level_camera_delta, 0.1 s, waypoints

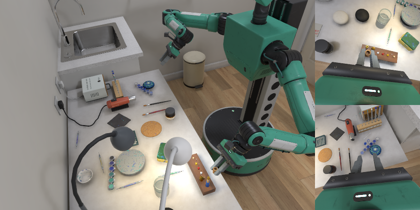R -29 737 1205, -70 71 -10, -15 -1 99, 34. L 171 819 489, -60 76 -24, -37 0 93, 16. Base. Camera 1697, -5 67 74, 100 8 0

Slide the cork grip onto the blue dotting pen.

R500500501500501499500 L484504492500500500484 B500500500
